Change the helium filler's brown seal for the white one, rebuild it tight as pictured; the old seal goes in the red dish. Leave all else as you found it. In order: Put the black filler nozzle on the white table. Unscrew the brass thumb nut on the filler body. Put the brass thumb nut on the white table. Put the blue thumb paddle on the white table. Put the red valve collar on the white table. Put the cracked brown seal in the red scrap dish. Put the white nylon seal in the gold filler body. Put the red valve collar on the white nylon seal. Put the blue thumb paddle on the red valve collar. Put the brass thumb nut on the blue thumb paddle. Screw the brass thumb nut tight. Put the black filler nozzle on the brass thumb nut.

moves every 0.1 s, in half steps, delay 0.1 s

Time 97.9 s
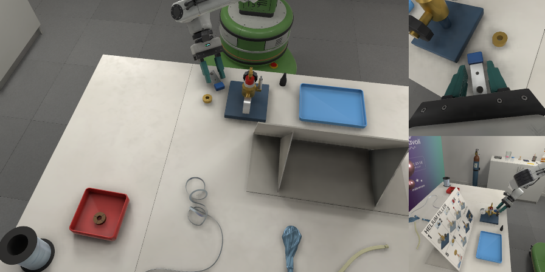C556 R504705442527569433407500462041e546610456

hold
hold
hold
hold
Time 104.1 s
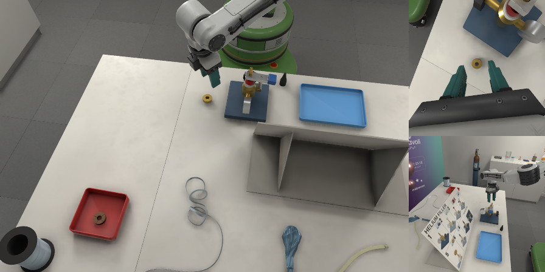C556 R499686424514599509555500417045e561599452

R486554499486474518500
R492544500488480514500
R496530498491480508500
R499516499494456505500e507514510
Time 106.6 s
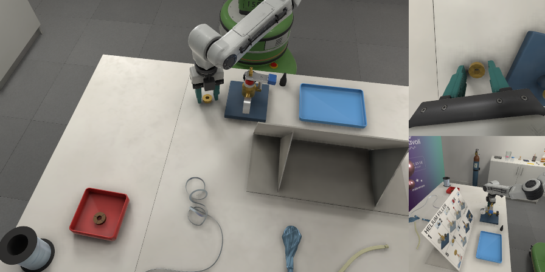C556 R497707423500600500598500521042e562619465

R500498500500500500462
hold
hold
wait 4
R500476500500494500500
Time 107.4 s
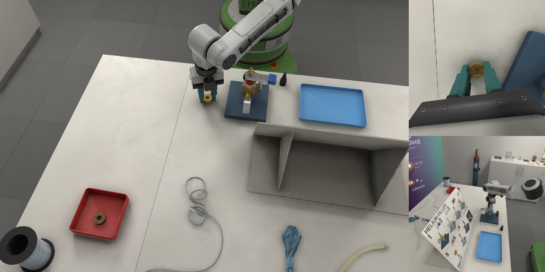C556 R497707423500600500598500520029e562619464

R501452499500488500500
R507436499500478500500
R510432499500468500500
R517430498500462500500e530478495
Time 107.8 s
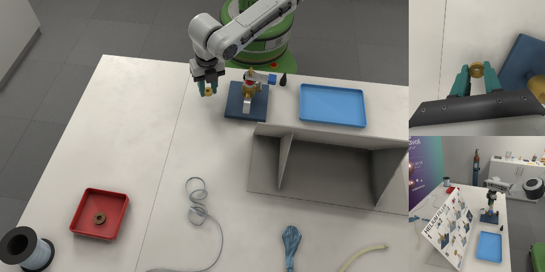C556 R498696423500600500595500533029e566616464

R523430498501462499500
R528432499501462499500
R533434498500462500500
R537438496500462500500
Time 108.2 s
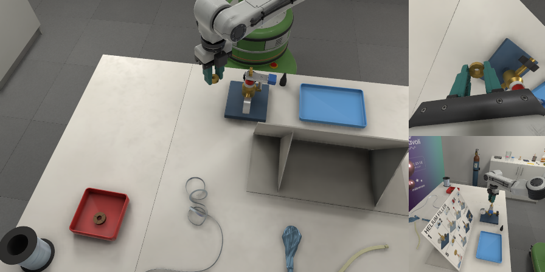C556 R503682423500600500581500558029e573612463

R541440495500462500500e537482505
R546442494501462501500e538480506
R551446494503462500500
R554452494501460499500
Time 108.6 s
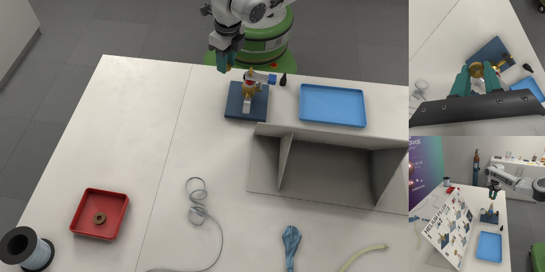C556 R512669422499600500561500579029e582609465

R556458493500462500500
R560472492500464500500
R558490493500466500500
R539510495500472500500e520506520
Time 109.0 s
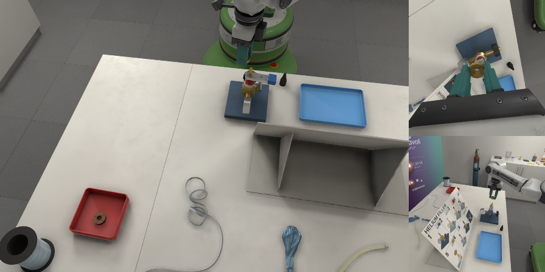C556 R525661420499600500537500593029e590608470

R520522498500480500500
R507518499500490497500
hold
R499500501500500500500
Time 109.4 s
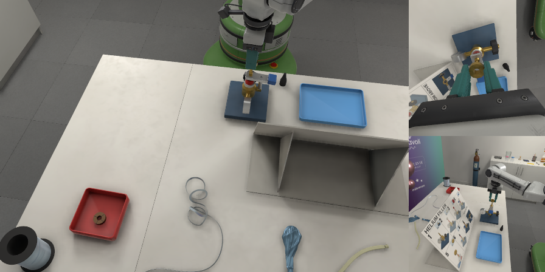C556 R529665420500600500525500597029e592609473

hold
R500502500
R500512500
R499522501
